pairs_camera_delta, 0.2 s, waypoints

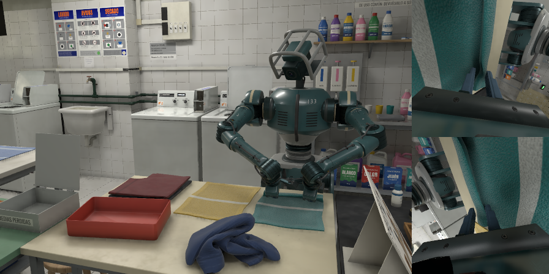R 285 227 1475, 25 53 81, -21 85 -49, 24. L 420 234 1436, 23 53 82, 31 -84 45, 24. Base. Camera 1397, -2 -98 -22

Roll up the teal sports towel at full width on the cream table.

R: position x=-2 y=-1 z=-6 rotation rx=-3.9 ry=-0.2 rz=+1.1 | L: position x=-2 y=-1 z=-6 rotation rx=-4.8 ry=-2.6 rz=-1.8 | base forward=+0 left=+0 turn_left=+0.0
